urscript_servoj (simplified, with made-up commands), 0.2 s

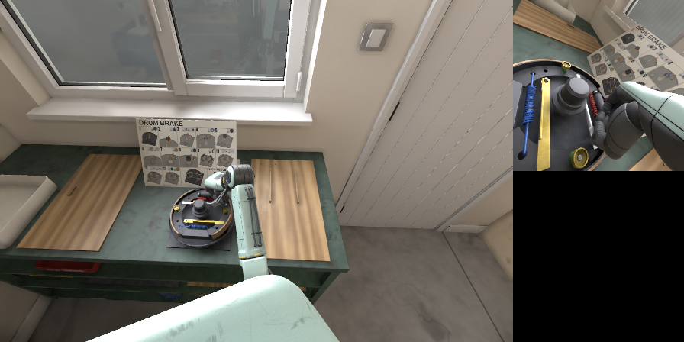R joints -81 22 95 20 -85 -31, 87 604 66, 0 0 -100, -44 90 0, 0, tips 22 47 129, 25 63 130, 8 52 82, -14 49 73. Torso joints 625. Base. Head 70 48. Camera 57 74 804, 23 63 -74, 94 -34 0
servoj([-1.4145, 0.3798, 1.6582, 0.3547, -1.4890, -0.5382])
rq_move(255)
set_thumb([0.022, 0.047, 0.129])
set_index([0.025, 0.063, 0.130])
set_middle([0.008, 0.052, 0.082])
set_ring([-0.014, 0.049, 0.073])
set_torso([0.625])
set_base([0.000, 0.000, 0.0000])
set_head([1.2223, 0.8371])

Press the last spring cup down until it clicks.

servoj([-1.4163, 0.3781, 1.6533, 0.3537, -1.4824, -0.5387])
set_thumb([0.022, 0.048, 0.128])
set_index([0.025, 0.062, 0.130])
set_base([0.000, 0.000, -0.0003])
